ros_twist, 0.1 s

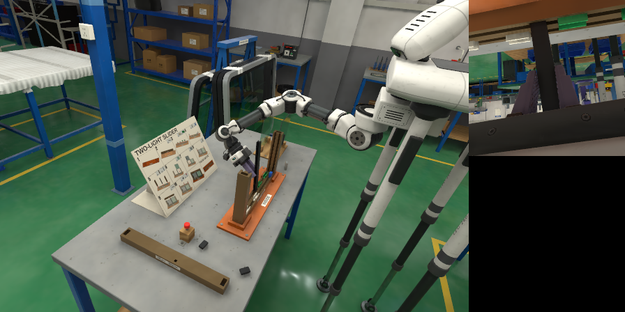R 613 166 128, -78 4 -63, 2 -100 -9, 24. Base. Camera 302 1083 804, 35 -77 -53, -88 -46 9

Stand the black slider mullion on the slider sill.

twist: {linear: {x: -0.001, y: -0.004, z: -0.010}, angular: {x: 0.00, y: 0.00, z: 0.00}}
gripper: {position: 0.000}
cmd_vel: {linear: {x: 0.000, y: 0.000}, angular: {z: 0.00}}
